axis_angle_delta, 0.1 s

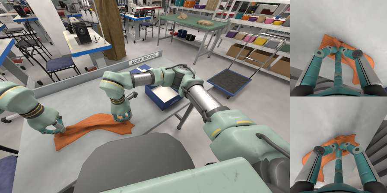R 382 44 48, 0 0 -100, -100 -5 0, 3, tips 0 -8 147, 8 6 147, -10 6 147. L 380 352 47, 0 0 -100, 100 -2 0, 1, tips 0 7 147, 8 -6 146, -7 -6 146. Base. Head -11 48. Camera 103 -13 506, 66 -13 -74, -19 -98 0

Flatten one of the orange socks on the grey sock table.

right position: -2.0 0.4 -1.3; rotation: 0.01 0.94 0.34 0.1; gripper: 3.2; thumb: 0.0 2.7 -1.8; index: -3.2 -2.0 -2.9; middle: 3.2 -1.8 -2.7
left position: -2.0 -0.5 -1.3; rotation: -0.52 0.83 0.19 0.2; gripper: 3.3; thumb: 0.0 -2.8 -2.0; index: -3.1 1.9 -2.7; middle: 3.1 1.9 -2.8
base: 0.0 0.0 0.0
